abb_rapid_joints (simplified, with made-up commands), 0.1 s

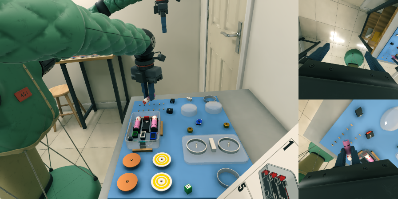R joints 121 33 -116 114 -69 73 15, 676 -60 70, 0 0 -100, 84 -54 0, 17. L joints 127 52 -109 97 113 -98 43, 762 340 259, 0 0 -100, 0 -100 0, 110. Torso joints 451. Base. Camera 738 -693 402, -9 87 -48, 99 4 -11
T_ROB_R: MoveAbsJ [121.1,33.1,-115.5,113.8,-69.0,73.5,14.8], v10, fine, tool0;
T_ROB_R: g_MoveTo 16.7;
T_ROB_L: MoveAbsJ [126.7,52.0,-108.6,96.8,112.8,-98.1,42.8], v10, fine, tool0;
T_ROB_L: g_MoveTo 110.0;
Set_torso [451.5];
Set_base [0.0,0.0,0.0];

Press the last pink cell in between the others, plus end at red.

T_ROB_R: MoveAbsJ [124.4,34.3,-119.7,115.0,-67.6,71.3,42.3], v200, fine, tool0;
T_ROB_R: g_MoveTo 0.5;
T_ROB_L: MoveAbsJ [126.7,51.9,-108.6,96.7,112.7,-98.0,42.7], v10, fine, tool0;
Set_base [0.1,0.0,0.0];
